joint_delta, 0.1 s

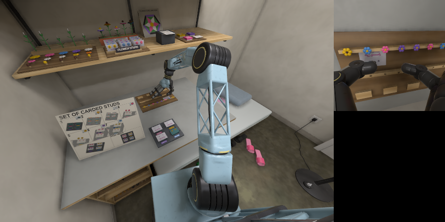R joints 16 45 23 79 -4 61 -99, 830 33 842, -5 20 -98, -22 95 21, 48, tips 0 -37 158, 30 125 157, 0 34 160, -30 123 159. Torso joints 344. Base. Camera 18 185 1496, 67 -15 -72, -22 -98 0

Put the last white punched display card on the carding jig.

R500514505480496510481501t500500500i500500500m500500500r500502498 B500500500
